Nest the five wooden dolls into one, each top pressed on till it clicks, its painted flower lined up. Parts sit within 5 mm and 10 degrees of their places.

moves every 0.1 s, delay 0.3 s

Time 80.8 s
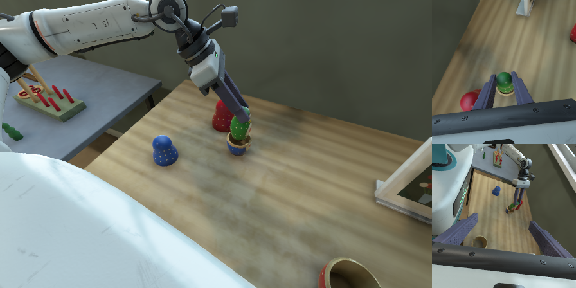C549 R560511254451562561554466577128e629530188 L521577344557582498496500400037e411531325 E533548

L500518500
L500520501
L500520501
L500519500
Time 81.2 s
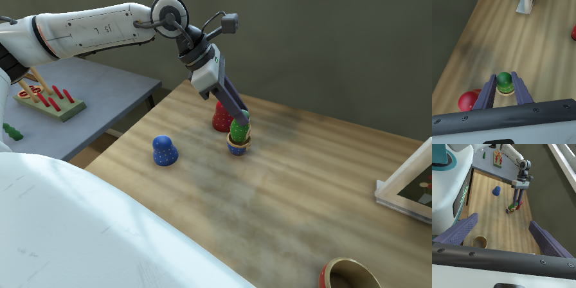C549 R560511254451562561554466577128e629530188 L521581344557582497496500400037e411532325 E533548

L500515500
L500509500
L500505500
hold
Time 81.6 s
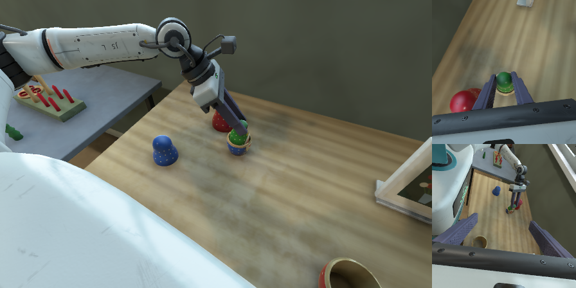C549 R560511254451562561554466577128e629530188 L521589345557582498496500400037e411535325 E533548

hold
hold
L500500500500500500528
hold
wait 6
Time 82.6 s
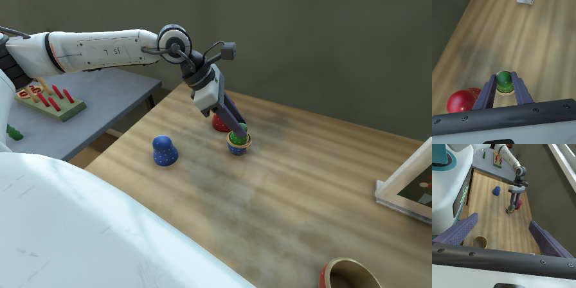C549 R560511254451562561554466577128e629530188 L522591345557582498496500400037e411536325 E533548

hold
hold
hold
hold
